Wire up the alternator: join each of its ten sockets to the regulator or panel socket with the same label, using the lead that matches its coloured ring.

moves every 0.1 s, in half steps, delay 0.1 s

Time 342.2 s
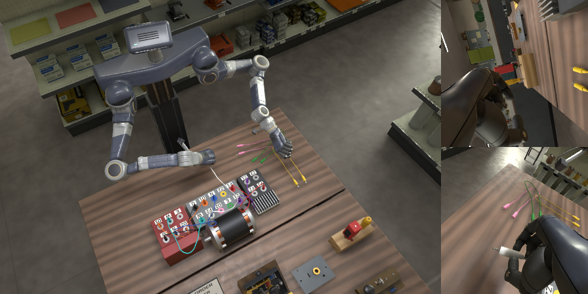C557 R459852455493599512586500551002t517535606i519557608m506545563r490543556l478542551e367813417 L564848459584553490512500599014t517474607i517433607m506457574r490460566l479461559e527813567

R512380486478502485500t501512494i502489494e509430481
R519384479476502485500t502513494e516426484
R528388470476502485500e520426487
R535392463476502485500e527430492
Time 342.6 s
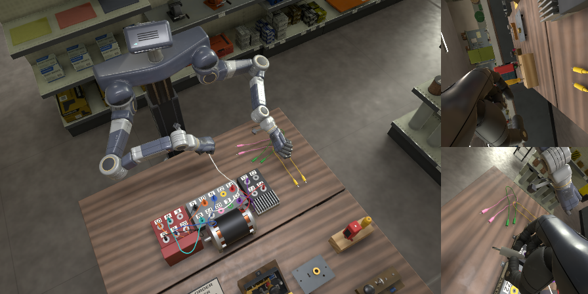C557 R464830450503600496587499550001t517535606i518557608m506545563r490543556l478542551e370797414 L564848459584553490512500599014t517474607i517433607m506457574r490460566l479461559e527813567

R542400454476502485500e534436497
R547404449476502485500e535444501
R553410444476502485500e537444505
R559422443476500485500e537452507
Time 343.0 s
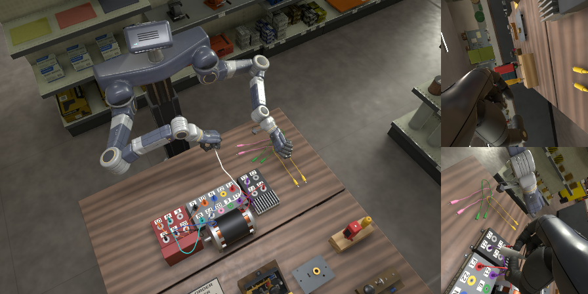C557 R475808438513597478587499549001t518535606i518557608m506545563r490543556l478542551e377783414 L564848459584553490512500599014t517474607i517433607m506457574r490460566l479461559e527813567

R573452443474500486500e548470509
R583492446474502486500e550494509
R581542460474502486500e546516508
R575580475473500484500e535536505
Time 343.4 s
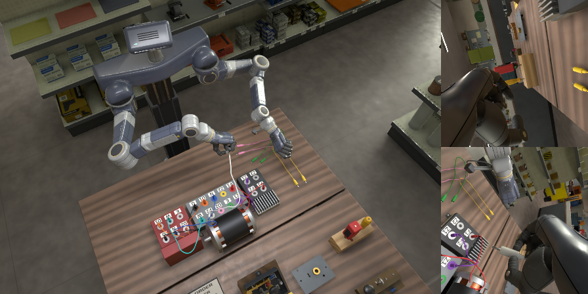C557 R493806426522589460588500548001t518535606i518557608m506545563r490543556l478542551e387781416 L564848459584553490512500599014t517474607i517433607m506457574r490460566l479461559e527813567

R567600487473500484500
R560608494475500483500
R558610496475500483500
R558612496473500484500
